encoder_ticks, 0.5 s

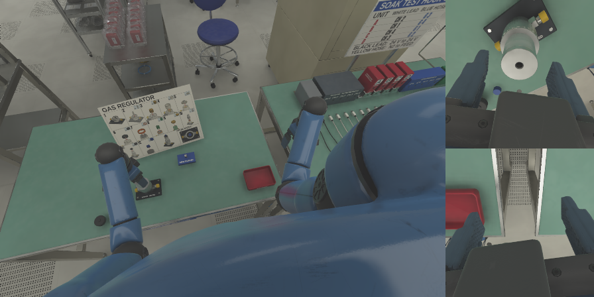R joints 43 11 100 0 -111 -43, 385 -496 177, 0 0 -100, 0 -100 0, 94. L joints -3 9 97 0 -106 -52, 490 196 150, 0 0 -100, -81 -58 0, 71. Torso joints 828. Base. Camera 91 -26 916, 45 -19 -87, -39 -92 0
2532,2170,3186,2048,788,1564,94,2018,2155,3151,2047,837,1457,71,828,0,0,2048

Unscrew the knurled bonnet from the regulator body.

2532,2170,3186,2048,788,1564,94,2017,2145,3031,2047,967,1340,71,828,0,0,2048
